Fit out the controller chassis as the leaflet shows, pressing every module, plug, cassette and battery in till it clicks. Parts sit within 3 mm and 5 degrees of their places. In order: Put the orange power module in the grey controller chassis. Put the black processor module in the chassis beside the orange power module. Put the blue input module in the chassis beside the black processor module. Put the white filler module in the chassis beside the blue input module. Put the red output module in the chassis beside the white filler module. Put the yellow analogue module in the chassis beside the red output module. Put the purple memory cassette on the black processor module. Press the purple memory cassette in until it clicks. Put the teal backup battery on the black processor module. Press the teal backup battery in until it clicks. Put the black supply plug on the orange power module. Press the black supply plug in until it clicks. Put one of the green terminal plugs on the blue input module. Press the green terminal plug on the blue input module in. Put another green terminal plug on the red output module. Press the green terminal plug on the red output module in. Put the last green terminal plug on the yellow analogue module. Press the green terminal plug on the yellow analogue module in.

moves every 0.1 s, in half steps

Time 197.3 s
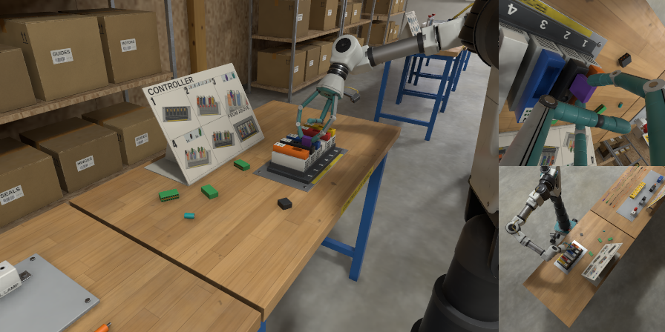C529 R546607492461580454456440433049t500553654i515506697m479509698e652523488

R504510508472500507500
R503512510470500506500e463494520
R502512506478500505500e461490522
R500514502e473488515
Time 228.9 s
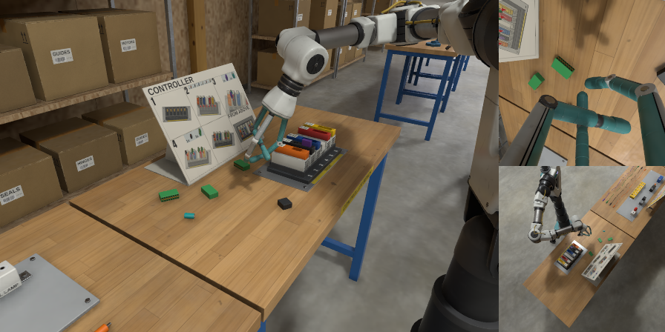C529 R498606455454589501560532427038t500553654i509506699m490507699e606526501

R445520447535442524500
R445522447537444524500
R443522445537444524500
R441524445539446524500
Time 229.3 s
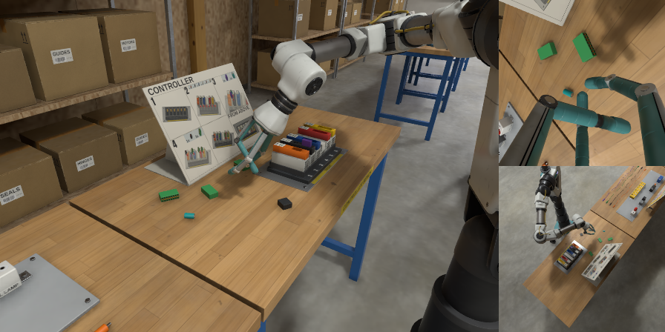C529 R487609446442581502574554459038t500553654i509506699m490507699e598532500

R439528443539450522500
R437532445539454522500
R439534447533464518500
R446534453525474513500
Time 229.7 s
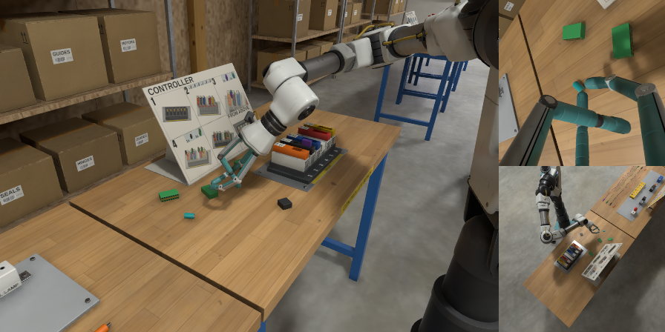C529 R476615437432573502573568492038t500553654i509506699m490507699e589540497

R458530464e457528484
R471524476506494504500
R485514487
hold
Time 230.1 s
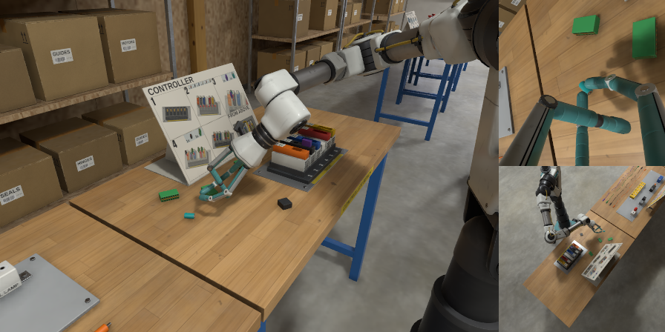C529 R470619434430572502572570498038t500553654i509506699m490507699e582545494

hold
hold
Ri506503500m495502500
hold
hold
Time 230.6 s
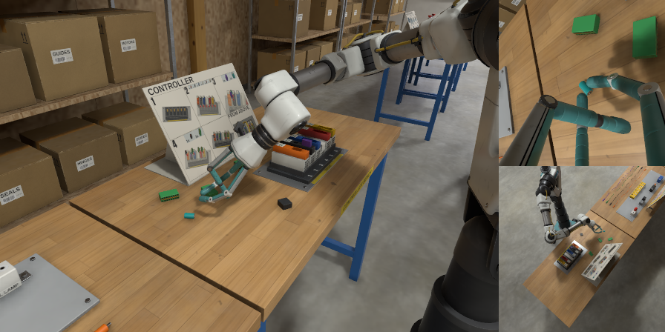C529 R470619434430572502571570498044t500553654i513508700m486508699e582545494

hold
hold
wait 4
R495510488500504500500
R487524479500508500500
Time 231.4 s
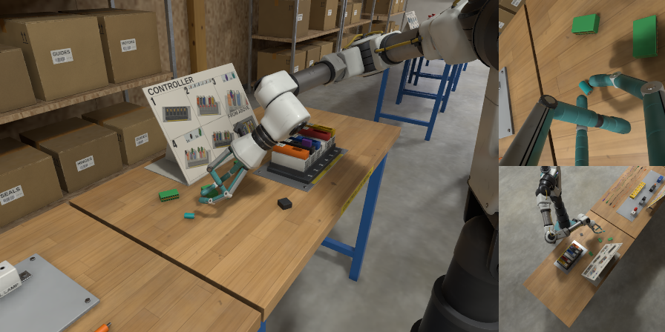C529 R470620433430572502571570497046t500553654i515509700m485509699e581545493

R480538469500512498500
R474544469500516498500
R475542477
R481538487502508500500
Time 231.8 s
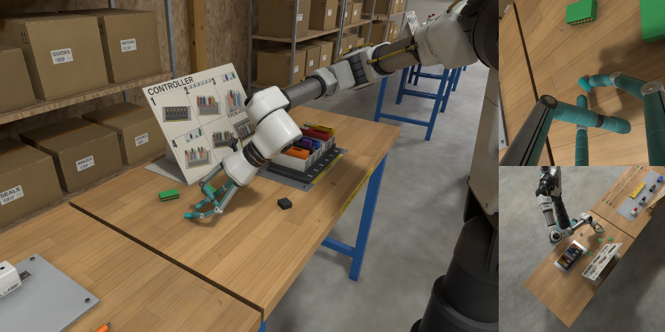C529 R466628429431572507572569492046t500553654i515509700m485509699e574553488

R486528493
R492518498
hold
hold
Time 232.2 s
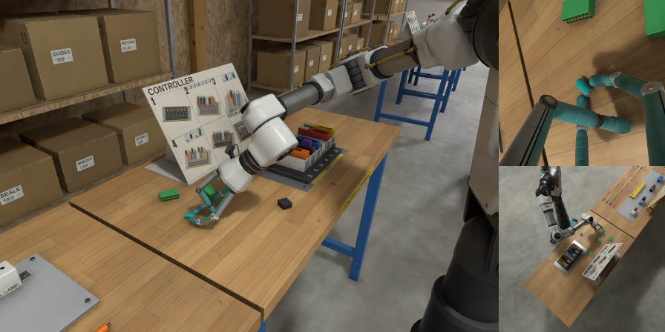C529 R464631429431572509572569492046t500553654i515509700m485509699e573556486

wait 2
Ri490494496m510494496
hold
Ri490494496m510494496
Ri489496496m511496496
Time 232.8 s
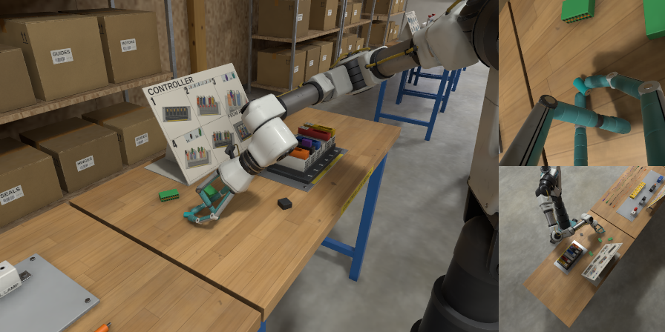C529 R464631429431572508572569492039t500553654i512504698m489504697e573556486

Ri488498496
Rm511498496
hold
hold
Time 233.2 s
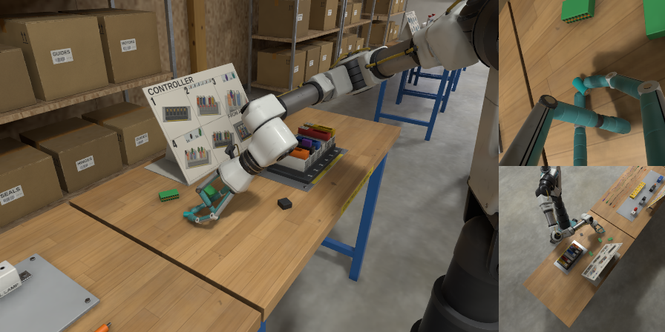C529 R464631429431572508572569492038t500553654i511503697m489503697e573556486

Ri489499497m511499497
hold
hold
R504478500
R512456507
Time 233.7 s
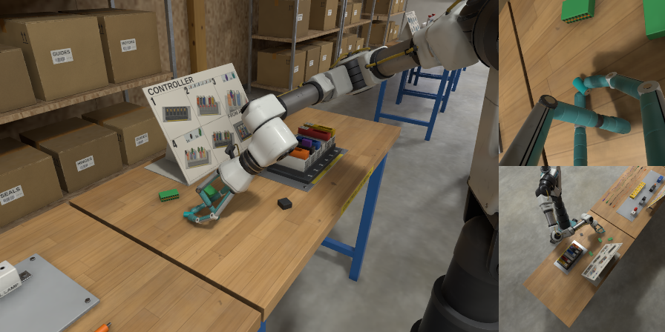C529 R464631429431572508572569492038t500553654i511504697m489504697e573556486

R527432521
R546422538504496498500e548436543
R563420555518484495500
R575428564530472492500
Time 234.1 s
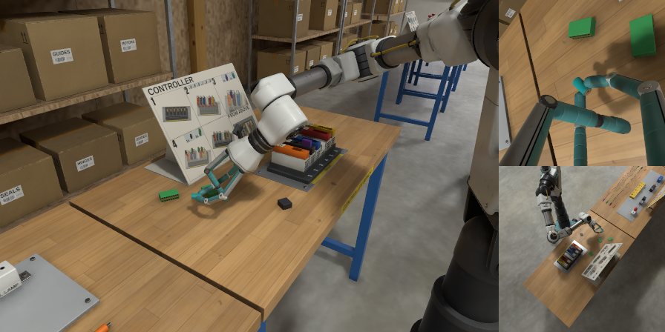C529 R471619435432572509572569496038t500553654i511504697m489504697e579546492

R577440566543460488500
R575450564547456486500
R569458558551452485500
R565464553551452483500
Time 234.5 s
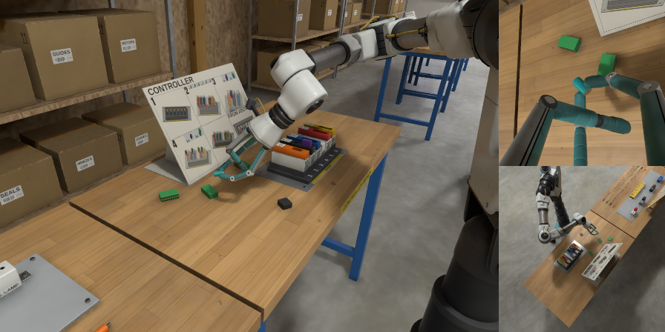C529 R484610447434574512574560532038t500553654i511504697m489503697e592534499

R561470551551450483500
R559472551551450483500
R558474549549448480500
R558476549549448480500
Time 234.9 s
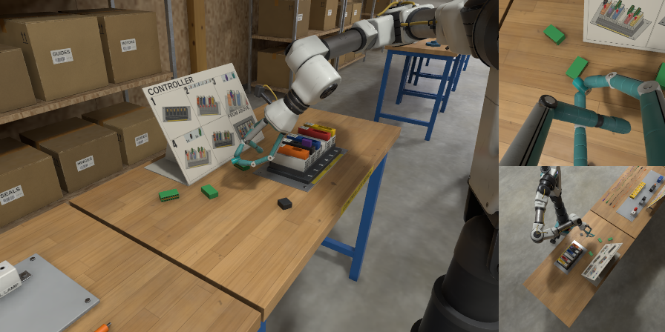C529 R494605456438577516564537568038t500553654i511504697m489503697e604525501

R556478547549448478500
R556480547547448478500
R556480545547446478500
R556482547545446478500
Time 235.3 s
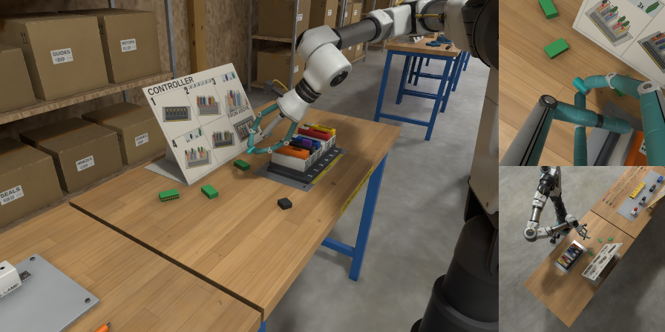C529 R504602465443580519541508591038t500553654i511504697m489503697e615519501

R556484545545446476500
R554484545545446476500
R554486545545446476500
R554488545543446476500
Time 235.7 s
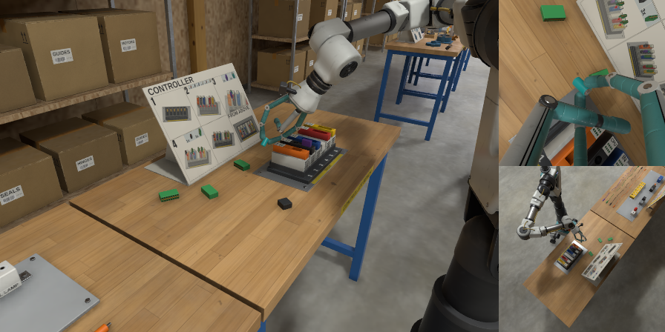C529 R513600474447581523509478597038t500553654i511504697m489503697e625513499

R556488547541444474500
R554490545541444474500e563468481
R556492547541444472500e561468479
R556496547539444472500e557470477
